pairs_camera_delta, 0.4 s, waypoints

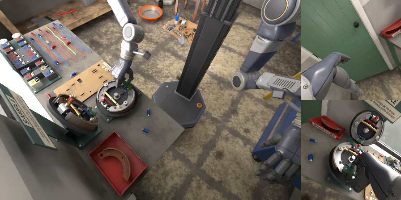R -118 -74 691, 9 55 83, -71 62 -33, 7, tips 17 31 107, 18 62 108, 7 45 63, -10 43 56, -22 41 51. L 357 186 449, -19 66 72, 55 -53 64, 96, tips 15 12 123, 21 -106 124, 4 -106 125, -13 -107 122, -28 -104 102. Base. Camera 640, 2 -48 -88

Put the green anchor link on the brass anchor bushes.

R: position x=+0 y=+4 z=+6 rotation rx=+0.0 ry=+0.0 rz=+0.1 grip=-7 thumb thumb_x=+0 thumb_y=+3 thumb_z=-3 index index_x=+1 index_y=-5 index_z=-3 middle middle_x=+0 middle_y=+0 middle_z=+0 ring ring_x=+0 ring_y=+0 ring_z=+0 little little_x=+0 little_y=+0 little_z=+1 | L: position x=+0 y=+0 z=+0
